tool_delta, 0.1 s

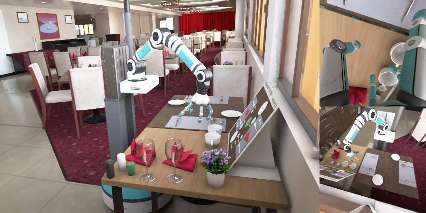R 209 523 1441, -12 99 10, 58 15 -80, 97, tips 0 -58 146, 112 -37 130, 32 45 146, -33 45 147, -113 -37 129. Base. Camera 659, -1 30 95, 100 4 0

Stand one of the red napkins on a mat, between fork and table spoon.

R445503498498501515491t500503500i500500499m500500501r500499500l500501500 B500500500
